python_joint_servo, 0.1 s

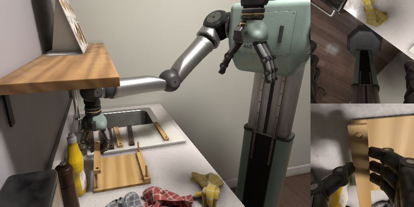R joints 44 10 15 52 -28 -98 -138, 678 -372 1008, 0 0 -100, -86 52 0, 18, tips 0 -19 144, 23 16 146, 0 16 146, -23 16 146. L joints 133 23 -104 120 -73 36 -82, 406 63 1327, 0 0 -100, 0 -100 0, 126, tips 0 76 145, 23 -74 147, 0 -74 147, -23 -74 147. Torso joints 939. Base. Camera 1057 343 1465, -66 -67 -33, -71 70 -1
right.servo_j([0.768, 0.167, 0.259, 0.915, -0.494, -1.709, -2.409])
right.gripper.move(0.018)
right.move_thumb(0.000, -0.019, 0.144)
right.move_index(0.023, 0.016, 0.146)
right.move_middle(0.000, 0.016, 0.146)
right.move_ring(-0.023, 0.016, 0.146)
left.servo_j([2.319, 0.406, -1.811, 2.099, -1.272, 0.622, -1.437])
left.gripper.move(0.126)
left.move_thumb(0.000, 0.076, 0.145)
left.move_index(0.023, -0.074, 0.147)
left.move_middle(0.000, -0.074, 0.147)
left.move_ring(-0.023, -0.074, 0.147)
torso.move(0.939)
base.move(0.000, 0.000, 0.000)

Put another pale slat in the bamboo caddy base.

right.servo_j([0.783, 0.177, 0.250, 0.882, -0.489, -1.689, -2.413])
right.gripper.move(0.003)
right.move_thumb(0.000, 0.007, 0.131)
right.move_index(0.023, 0.002, 0.141)
right.move_middle(0.000, 0.002, 0.141)
right.move_ring(-0.023, 0.002, 0.141)
left.servo_j([2.320, 0.406, -1.811, 2.100, -1.272, 0.622, -1.436])
